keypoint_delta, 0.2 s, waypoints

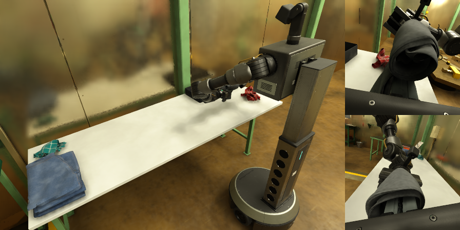R 432 720 1533, -86 5 -52, -48 -46 75, 4. L 437 768 1540, 85 5 53, 53 0 -85, 0. Base. Camera 964, -4 54 84, 100 7 0

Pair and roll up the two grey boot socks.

R499500500499498503503502496 L493492511496508508495508508 B500500500
